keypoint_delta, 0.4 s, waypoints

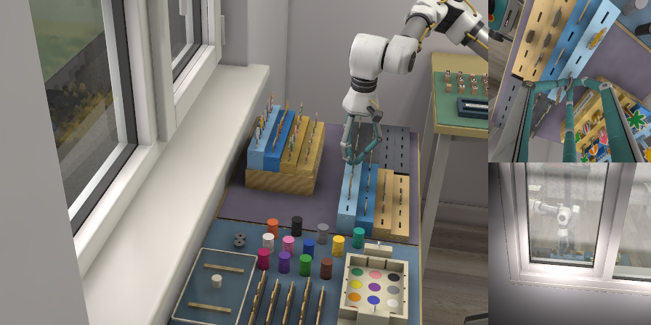R 272 855 1337, -3 100 1, -98 -3 21, 0, tips 0 -9 199, 5 3 199, -3 2 200. Base. Camera 937, 0 54 84, 100 0 0

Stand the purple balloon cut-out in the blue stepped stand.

R500500500506500498494500500t500497499i503502499m496502499 B500500500
